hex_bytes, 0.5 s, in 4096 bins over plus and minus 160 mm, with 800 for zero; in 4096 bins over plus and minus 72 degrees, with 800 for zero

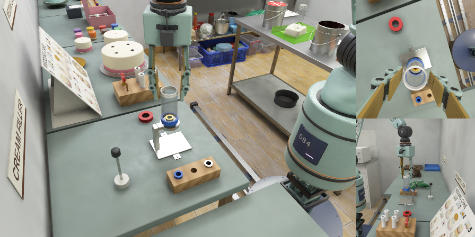R -25 418 649, -1 100 0, 100 1 -4, 65. Camera 652, 0 63 78, 100 -1 0

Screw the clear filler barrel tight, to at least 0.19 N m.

7FC7FF8057F97F7325A11
